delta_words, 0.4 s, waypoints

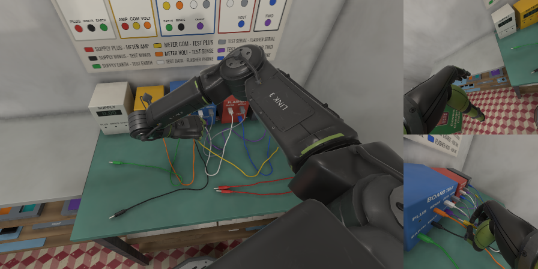R -18 507 443, 25 91 33, 93 -32 19, 0, tips 19 35 106, 19 55 108, 6 45 62, -10 43 56, -22 42 51. L -435 321 34, 0 100 0, 49 0 -87, 96, tips 15 12 123, 21 -106 124, 4 -106 125, -13 -107 122, -28 -104 102. Base. Head -29 49. Camera 580, 0 76 65, 100 0 0

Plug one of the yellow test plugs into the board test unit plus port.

R left 23 down 2 away 10 tipaway 3 cw 5 tipright 1t500510495i502491495m500500500r500501499l500500500 L right 1 down 1 tipaway 0 B500500500 E496500
